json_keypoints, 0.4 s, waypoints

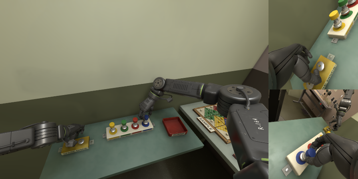R 518 -200 848, 0 0 -100, -30 95 0, 25, tips 15 21 105, 20 59 106, 6 59 105, -8 36 47, -18 35 43. L 502 160 817, 0 0 -100, -92 40 0, 24, tips 13 -14 91, 13 -65 92, 5 -37 63, -8 -34 56, -18 -32 50. Base. Camera 139 -24 1319, 79 -22 -56, -27 -96 0
{"right": {"points": [518.2, -200.3, 967.9, 525.0, -221.9, 847.9, 511.4, -178.7, 847.9], "thumb": [15.5, 21.1, 104.5], "index": [20.2, 58.9, 105.6], "middle": [5.6, 59.1, 104.9], "ring": [-7.8, 36.1, 46.8], "little": [-18.1, 34.7, 42.6]}, "left": {"points": [502.5, 159.2, 937.2, 482.5, 168.1, 817.2, 522.4, 150.9, 817.2], "thumb": [13.1, -14.5, 90.9], "index": [13.4, -64.5, 91.7], "middle": [5.1, -36.6, 62.8], "ring": [-8.5, -33.7, 55.9], "little": [-18.1, -32.4, 50.3]}, "base": [0.0, 0.0, 0.000]}

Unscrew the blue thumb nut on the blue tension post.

{"right": {"points": [518.5, -200.1, 967.2, 504.5, -222.2, 847.4, 530.8, -178.9, 847.0], "thumb": [15.4, 18.6, 104.5], "index": [20.2, 61.9, 105.6], "middle": [5.6, 61.4, 104.9], "ring": [-7.8, 35.1, 47.8], "little": [-18.0, 33.7, 43.7]}, "left": {"points": [502.5, 159.2, 937.2, 482.7, 168.0, 817.2, 522.2, 150.9, 817.1], "thumb": [13.0, -15.0, 90.3], "index": [12.7, -64.0, 91.8], "middle": [5.1, -36.6, 62.9], "ring": [-8.5, -33.7, 56.0], "little": [-17.9, -32.3, 50.2]}, "base": [0.0, 0.1, 0.000]}
